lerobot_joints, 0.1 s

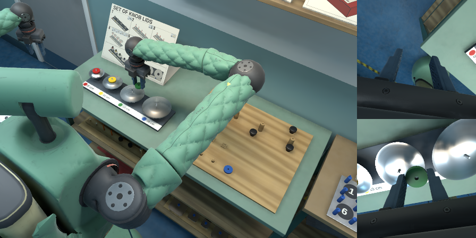R joints 105 13 -103 109 101 -77 94, 605 167 137, 0 -1 -100, -1 -100 1, 36. L joints 104 106 -92 123 93 -101 46, 450 666 181, 0 0 -100, 48 -88 0, 48. Torso joints 596. Base. Camera -149 -531 1124, 54 34 -77, 57 -82 4
{"right_j1.pos": 105.0, "right_j2.pos": 12.8, "right_j3.pos": -102.5, "right_j4.pos": 109.0, "right_j5.pos": 101.0, "right_j6.pos": -76.9, "right_j7.pos": 93.6, "right_grip.pos": 33, "left_j1.pos": 103.5, "left_j2.pos": 105.5, "left_j3.pos": -92.3, "left_j4.pos": 122.9, "left_j5.pos": 92.5, "left_j6.pos": -100.7, "left_j7.pos": 46.3, "left_grip.pos": 44, "t1.pos": 596.3, "forward.pos": 0.0, "left.pos": 0.0, "turn_left.pos": 0.0}

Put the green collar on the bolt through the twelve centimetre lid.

{"right_j1.pos": 104.4, "right_j2.pos": 9.4, "right_j3.pos": -102.4, "right_j4.pos": 106.7, "right_j5.pos": 100.7, "right_j6.pos": -76.3, "right_j7.pos": 94.8, "right_grip.pos": 24, "left_j1.pos": 103.6, "left_j2.pos": 105.5, "left_j3.pos": -92.2, "left_j4.pos": 123.0, "left_j5.pos": 92.6, "left_j6.pos": -100.8, "left_j7.pos": 46.4, "left_grip.pos": 44, "t1.pos": 595.9, "forward.pos": 0.0, "left.pos": 0.1, "turn_left.pos": 0.0}
